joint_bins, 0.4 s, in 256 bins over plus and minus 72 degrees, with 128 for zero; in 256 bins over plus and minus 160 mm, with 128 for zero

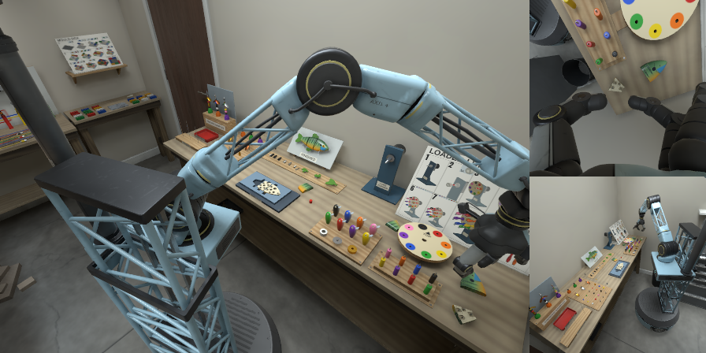R joints 70 45 -12 75 9 62 -36, 235 -779 169, 0 1 -100, 68 -73 -1, 32, tips 0 -29 157, 30 124 157, 0 27 160, -30 124 157. Torso joints 525. Base. Camera -332 -458 773, 73 35 -59, 40 -92 -4

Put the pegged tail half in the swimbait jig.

129 130 127 124 129 130 131 54 128 128 128 128 128 128 128 128 128 128 128 128 128 128 128 128
